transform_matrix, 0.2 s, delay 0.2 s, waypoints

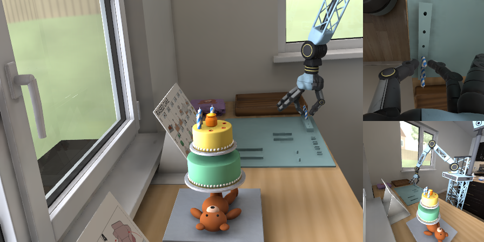R 636 -277 847, 9 3 -100, 93 35 9, 20, tips 0 -23 176, 30 122 159, 0 20 178, -30 124 157. Camera 235 1447 1398, 51 -81 -31, -86 -51 -9
matrix: -0.354 0.931 0.087 0.636 0.935 0.353 0.028 -0.277 -0.005 0.091 -0.996 0.847; gripper: 0.020; thumb: 0.000 -0.023 0.176; index: 0.030 0.122 0.159; middle: 0.000 0.020 0.178; ring: -0.030 0.124 0.157

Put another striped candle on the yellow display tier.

matrix: -0.355 0.931 0.087 0.636 0.935 0.353 0.028 -0.278 -0.005 0.091 -0.996 0.847; gripper: 0.005; thumb: 0.000 -0.015 0.176; index: 0.030 0.125 0.157; middle: 0.000 0.011 0.179; ring: -0.030 0.123 0.158
